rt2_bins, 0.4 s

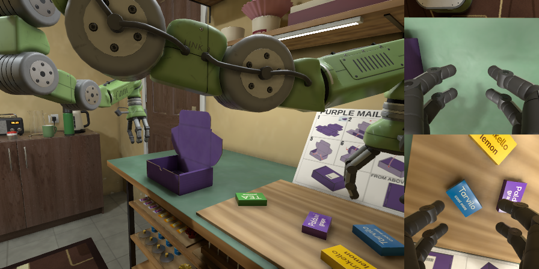R 581 -417 954, 1 10 -100, -40 91 8, 71, tips 19 -43 146, 18 43 146, -18 43 147, -18 -43 147. L 453 411 952, 0 -20 -98, 0 98 -20, 42, tips 19 29 146, 18 -29 146, -18 -28 146, -18 29 147. Base. Camera 46 -523 1136, 62 77 -16, 78 -63 1

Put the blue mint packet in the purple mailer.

0 133 128 129 112 122 182 109 128 128 128 128 128 128 128 128 128 128 128 128 128 128 128 128 128 128 171 128 128 128 128 128 128 128 128 128 128 128 128 128 128 128
